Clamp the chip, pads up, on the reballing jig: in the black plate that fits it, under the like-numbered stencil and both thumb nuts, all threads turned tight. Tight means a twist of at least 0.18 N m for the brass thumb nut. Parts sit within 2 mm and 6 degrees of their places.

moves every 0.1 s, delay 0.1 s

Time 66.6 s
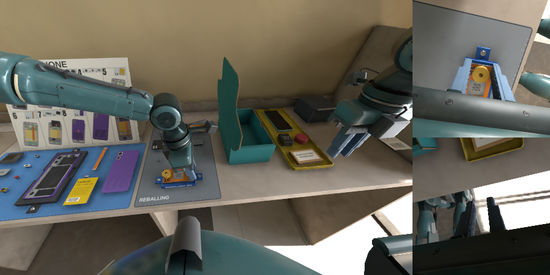C542 R577562304501600499600499508020e630529257 L491592312516599501506500400032e414510292 E494542

L510501501499500512500
L506500500500500507500
L502500500
hold
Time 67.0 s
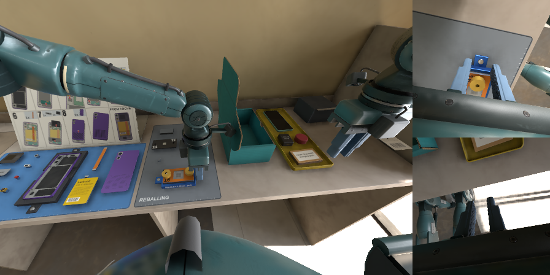C542 R577562304501600499600499508020e630530257 L495592312499600500506500400032e428507295 E494542

L500501500500500500468
L500500500
hold
hold
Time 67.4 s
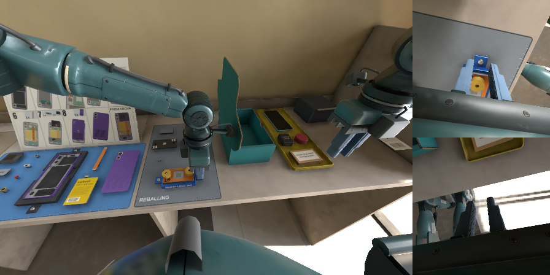C542 R577562304501600499600499508020e630530257 L495592312499600500506500400021e428507295 E494542

hold
hold
L499500499500499500500
L493500491500492500500
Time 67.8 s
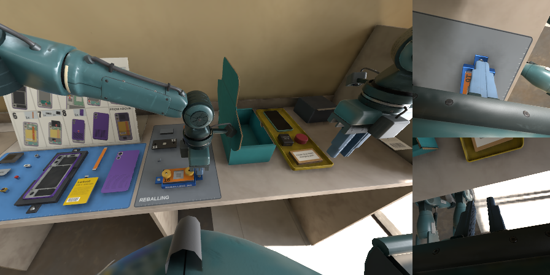C542 R577562304501600499600499508020e630530257 L495592312499600500506500400000e428507295 E494542

L486500484500485500500e489489493
L481500486500483500500e486488491
L476500492499482501500e483491491
L476500504500481500500
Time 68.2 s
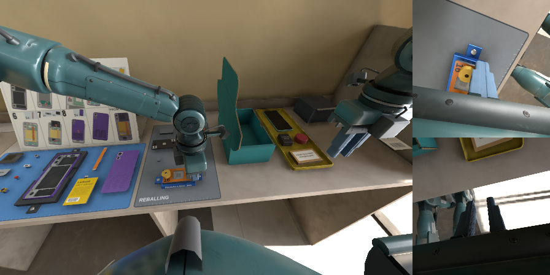C542 R577562304501600499600499508020e630530258 L490592306500600500523500403000e424504293 E494542

L480500513500481501500
L488500523501481501500
L499500524501481500500
L510500521501481500500
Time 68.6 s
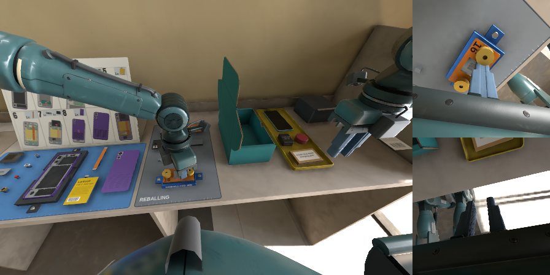C542 R577562304501600499600499508020e630529257 L483592310499600499549499413000e419503291 E494542

L519500517501482499500e520500506
L523500506500482499500e522497505
L524500496500482499500
L521499483500482499500
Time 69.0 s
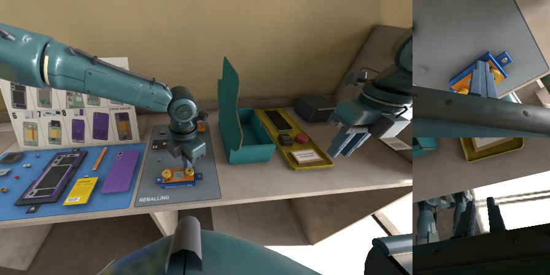C542 R577562304501600499600499508020e630529257 L487592317499600500571501430000e425503293 E494542

L512499478500482500500
L500500476499482500500
L489500476498481500500
L481499486499481500500e489488491
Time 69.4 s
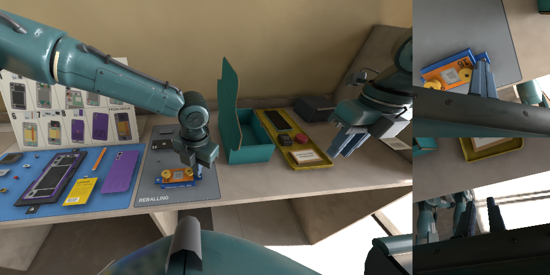C542 R577563304501600499600499508020e630529257 L493593310500600500587500451000e429500292 E494542

L477499496499481501500e488489491
L475499509500481502500
L482499516500482501500
L493500523501482501500
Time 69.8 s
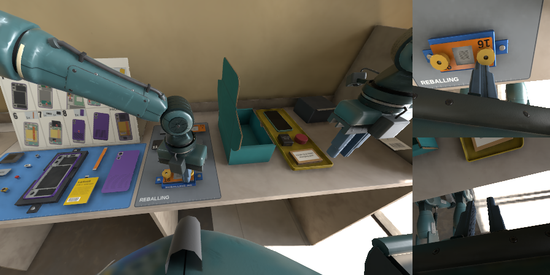C542 R577562304501600499600499508020e630530257 L485593306500600498597499477000e425496289 E494542

L503500526502481500500
L513500519501481500500
L520499513501482499500
L526499501500482498500e523496502
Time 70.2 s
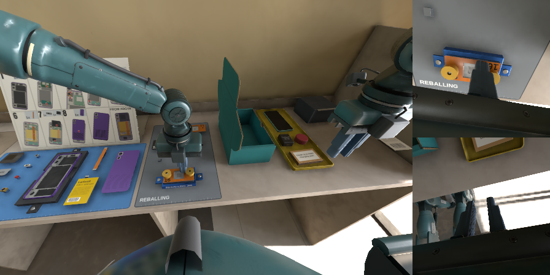C542 R577562304501600499600499508020e630530257 L484593315499600499600501505000e426497290 E494542

L523499492500482499500
L519500481500481499500
L512500472499481500500
L502499475499482500500
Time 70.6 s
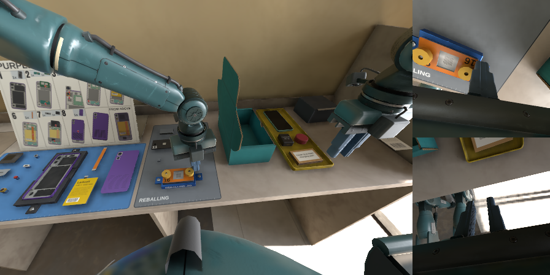C542 R577563304501600499600499508020e630529257 L493593313500600500595500532000e435495290 E494542

L494500479499483500534
L495500487500489499500
L498500495
L500500499499500500500
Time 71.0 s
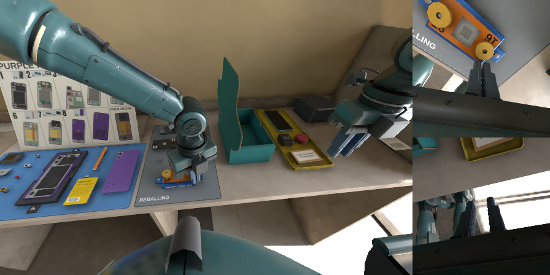C542 R577562304501600499600499508020e630530257 L492592305501600500585499553007e436490287 E494542

hold
hold
L499500502
L495500508
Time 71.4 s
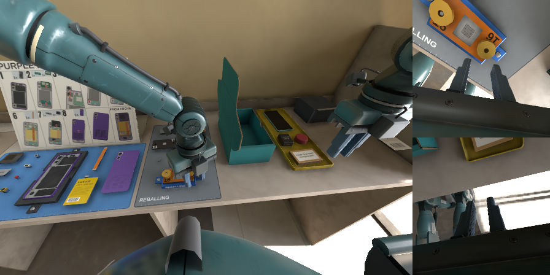C542 R577562304501600499600499508020e630530257 L492592304501600499585500553034e436490287 E494542

L491500514
L490501515e494503501
L492501513e496502501
L496500507
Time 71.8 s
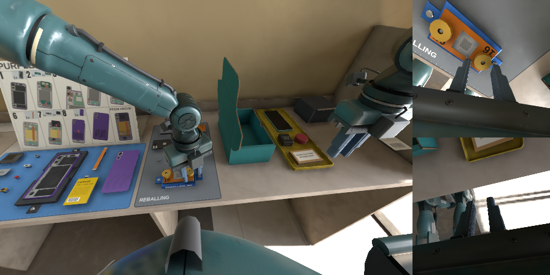C542 R577562304501600499600499508020e630530257 L489593309501600499585500553034e433491287 E494542

hold
hold
hold
L500500500500500500479
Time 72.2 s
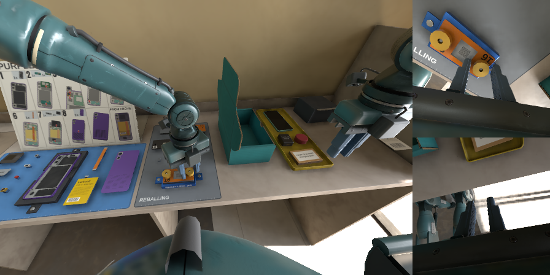C542 R577562304501600499600499508020e630530257 L488593311501600499585500553034e433492288 E494542

hold
hold
hold
L500499500501512500500
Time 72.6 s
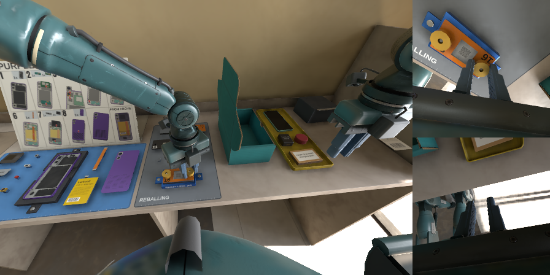C542 R577562304501600499600499508020e630530257 L488593311501600499585500553024e433492288 E494542

L500499500501534500500
L500500500500549500500e488514507
L500500500500554500500
L500500500500555500500e489514506
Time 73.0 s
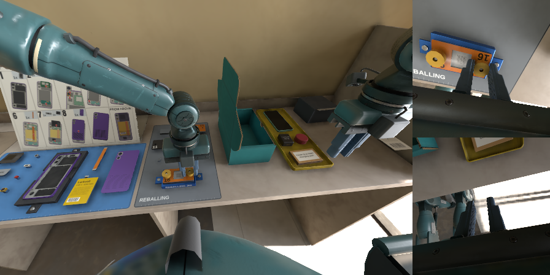C542 R577562304501600499600499508020e630530257 L488593311500600499600500502023e429495289 E494542

L500500500500555500500
L500500500500555500500e491513505
L500500500500554500500
L500500500500554500500e493512504
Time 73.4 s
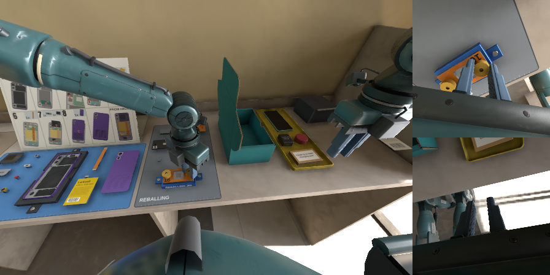C542 R577563304501600499600499508020e630530257 L488593311500600500569500428023e425501292 E494542

L500500500500555500500
L500500500500543500500
L500500500500521500500
hold
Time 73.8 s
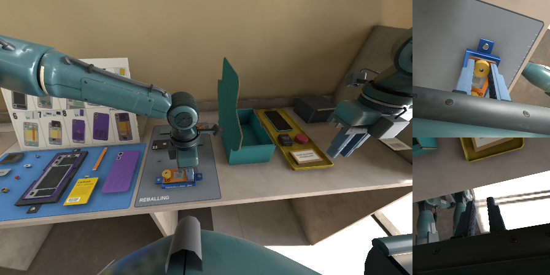C542 R577563304501600499600499508020e630530257 L488593311499600500510500400024e422507293 E494542

hold
L500500500500524500500e500502500
L500500500500543500500
L500500500500532500500
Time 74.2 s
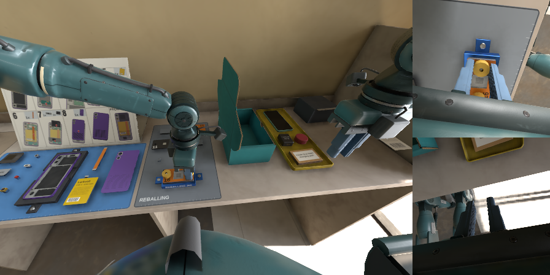C542 R577562304501600499600499508020e630529257 L488592311499600500486500401026e421507294 E494542

L500500500500512500500
hold
hold
L500500500500500500511
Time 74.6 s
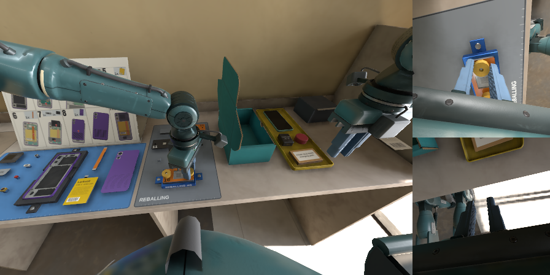C542 R577562304501600499600499508020e630529257 L488592311499600500467500406025e420509294 E494542

hold
hold
hold
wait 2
L500486500
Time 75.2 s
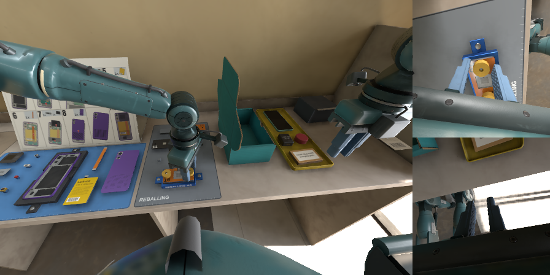C542 R577562304501600499600499508020e630529257 L488592311499600500467500406036e420509294 E494542

L498471500500500500534e495484492
L491461498e488479487
L482459495e479481483
L473463493e471485479
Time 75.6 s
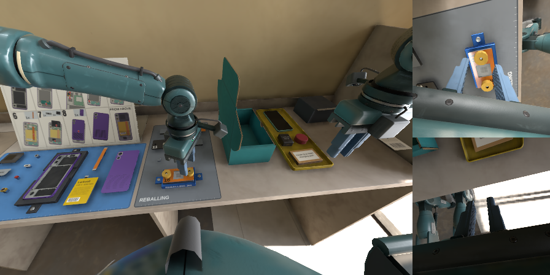C542 R577563304501600499600499508020e630530257 L486582311499600501467500406045e417504291 E494542

L467470492e468490477
L470478492e472494479
L478484494e480496484
L488491497
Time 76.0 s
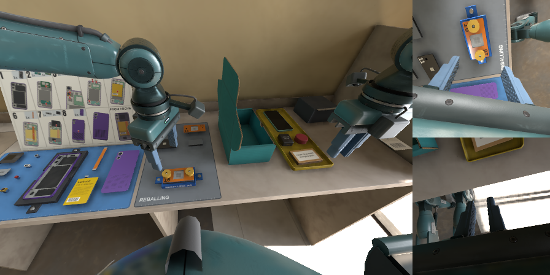C542 R577562304501600499600499508020e630530257 L474568308500600501467501406070e405498281 E494542

hold
hold
hold
hold
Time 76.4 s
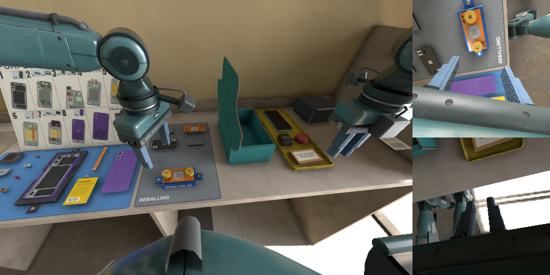C542 R577562304501600499600499508020e630529257 L470566307499600501467500406070e402498279 E494542

hold
hold
hold
hold
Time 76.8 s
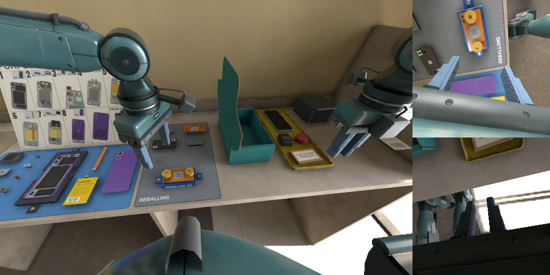C542 R577562304501600499600499508020e630530257 L470566307499600500467500406070e402498279 E494542

hold
hold
hold
hold
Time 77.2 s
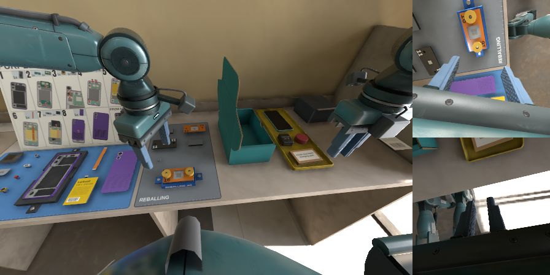C542 R577562304501600499600499508020e630530257 L470566307499600500467500406070e402498279 E494542

done
